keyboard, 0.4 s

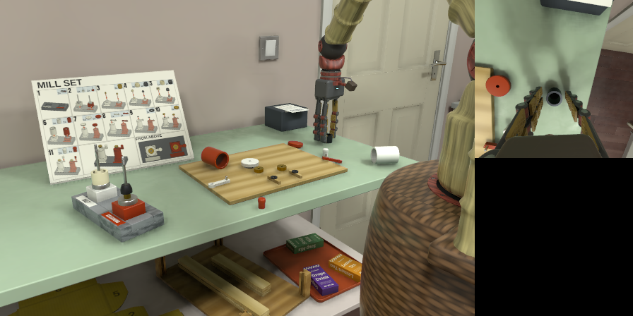R 287 365 1264, -1 100 0, 75 1 66, 51. Camera 1253, -1 33 94, 100 2 0

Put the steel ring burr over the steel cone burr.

> x21
